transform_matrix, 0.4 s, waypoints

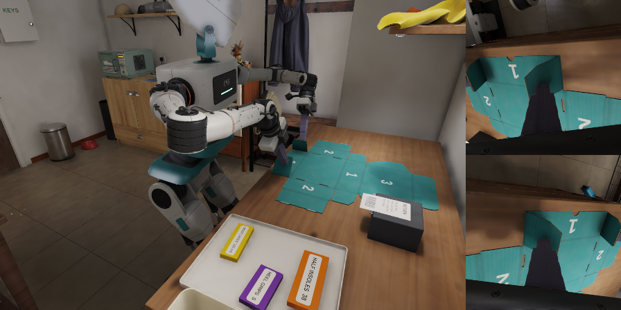R 393 -52 59, 19 48 -86, 10 86 50, 0. L 418 166 60, 7 -51 -86, 10 86 -50, 0. Base. Camera 582 -931 519, -37 82 -44, 92 40 -2
right matrix: -0.977 0.099 0.190 0.393 0.179 0.861 0.476 -0.052 -0.116 0.499 -0.859 0.059; gripper: 0.000
left matrix: -0.992 0.102 0.073 0.418 0.051 0.861 -0.507 0.166 -0.114 -0.499 -0.859 0.060; gripper: 0.000
base: 0.000 0.000 0.000

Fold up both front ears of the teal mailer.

right matrix: -0.988 0.095 0.120 0.398 0.142 0.859 0.492 -0.022 -0.056 0.503 -0.862 0.027
left matrix: -0.995 0.101 0.008 0.416 0.083 0.858 -0.507 0.135 -0.058 -0.503 -0.862 0.028
